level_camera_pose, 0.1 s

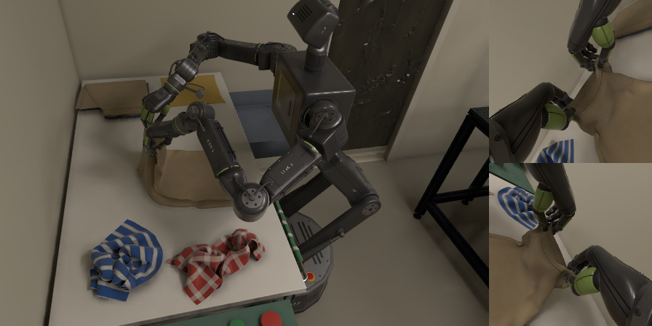R -264 787 1053, -26 96 -6, -65 -23 -73, 0, tips 18 46 121, 20 62 126, 4 56 125, -13 52 122, -27 53 109. L -231 786 923, -26 96 -9, 93 23 -28, 0, tips 19 -51 119, 23 -63 127, 5 -52 124, -12 -49 122, -28 -52 109. Base. Camera 1759, 4 66 75, 100 -6 0
R434697513474596494435477427000t500500500i500500500m500500500r500500500l500500500 L442697481474596491593523472000t500500500i500500500m500500500r500500500l500500500 B500500500

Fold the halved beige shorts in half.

R440694515470595493436475427000t503532479i499471487m501488494r500499500 L448693482470595490592526472000t503471481i497532486m500509495
